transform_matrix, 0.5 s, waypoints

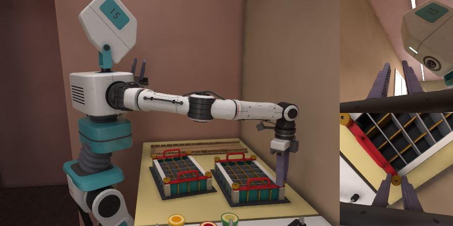R 433 -665 896, 0 0 -100, 98 20 0, 25. L 233 -27 1330, -14 -65 74, -92 36 14, 30. Base. Camera -396 -1131 1347, 57 79 -21, 81 -59 -3
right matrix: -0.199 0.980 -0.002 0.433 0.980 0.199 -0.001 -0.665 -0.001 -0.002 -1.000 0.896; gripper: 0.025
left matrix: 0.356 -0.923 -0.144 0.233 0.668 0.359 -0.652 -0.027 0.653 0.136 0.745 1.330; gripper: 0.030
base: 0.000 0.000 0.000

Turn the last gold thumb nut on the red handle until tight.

right matrix: 0.758 0.652 -0.002 0.432 0.652 -0.758 0.001 -0.665 -0.001 -0.002 -1.000 0.896; gripper: 0.015
left matrix: 0.355 -0.923 -0.148 0.233 0.671 0.362 -0.648 -0.027 0.651 0.131 0.747 1.330
